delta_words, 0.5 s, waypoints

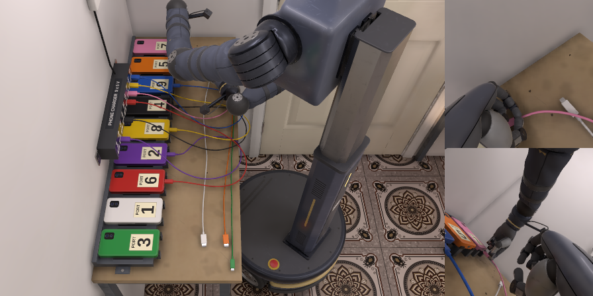R -47 1062 1091, -25 58 77, -34 -80 49, 0, tips 17 36 106, 18 58 108, 7 43 74, -10 40 66, -21 39 60. L -131 1125 1250, 4 96 -27, 5 -28 -96, 0, tips 18 -41 107, 19 -53 108, 7 -45 63, -10 -43 56, -22 -42 51. Base. Camera 1144, 0 82 58, 100 0 0

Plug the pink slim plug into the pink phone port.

R right 0 close 1t500500500i500500499m500500500r500500499l500500500 L left 7 up 1t502485489i503514490m500501501r500500500l501500501 B500500500
